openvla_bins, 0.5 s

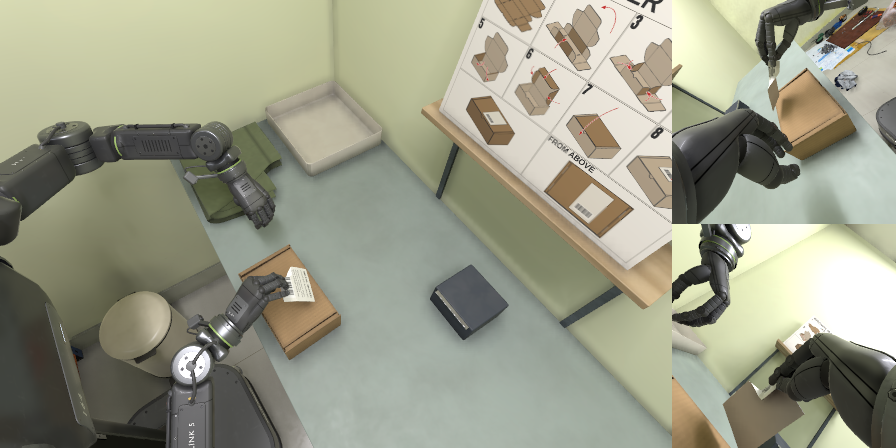R -115 114 722, 64 -19 75, 26 -86 -44, 0, tips 13 40 103, 20 37 104, 4 42 106, -11 42 101, -24 40 92. L -189 -8 852, 3 56 83, -70 -58 42, 17, tips 13 -25 104, 18 -54 105, 3 -54 105, -11 -55 103, -23 -56 92. Base. Camera 1650, -2 -55 -84

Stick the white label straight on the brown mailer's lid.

131 125 131 102 117 80 0 129 128 128 128 127 128 128 128 128 128 128 128 128 128 128 128 128 128 128 128 128 53 128 128 128 128 128 128 128 128 128 128 128 128 128 128 128 128 128 128
